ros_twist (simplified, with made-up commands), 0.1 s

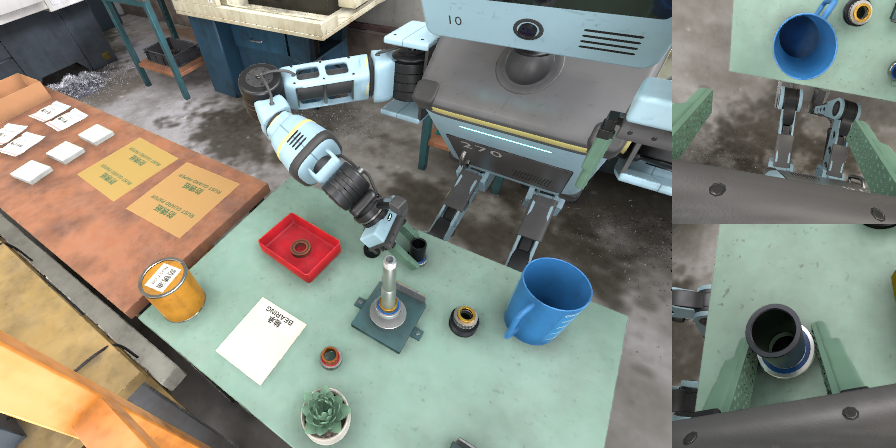R 398 -61 17, -15 70 -70, 98 21 0, 45. L 384 199 306, 0 0 -100, 0 -100 0, 110. Base. Camera 823 114 625, -49 -45 -74, -59 80 -9

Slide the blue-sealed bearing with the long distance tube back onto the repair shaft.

right_twist: {linear: {x: 0.000, y: 0.000, z: 0.020}, angular: {x: 0.00, y: 0.00, z: 0.00}}
right_gripper: {position: 0.035}
left_twist: {linear: {x: 0.000, y: 0.000, z: 0.000}, angular: {x: 0.00, y: 0.00, z: 0.00}}
left_gripper: {position: 0.110}
cmd_vel: {linear: {x: 0.000, y: 0.000}, angular: {z: 0.00}}
